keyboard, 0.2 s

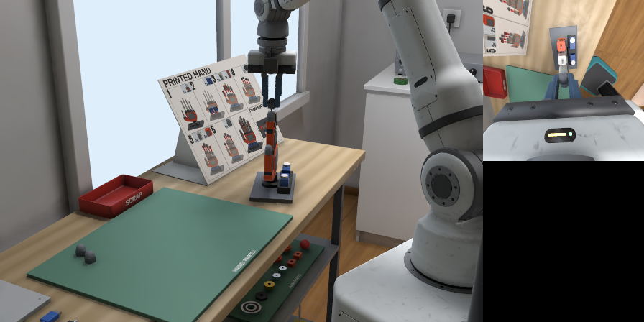R 72 363 1336, 0 100 -1, 99 0 -14, 18. Base. Camera 600, 0 36 93, 100 0 0

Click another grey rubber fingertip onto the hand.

> f3 x18
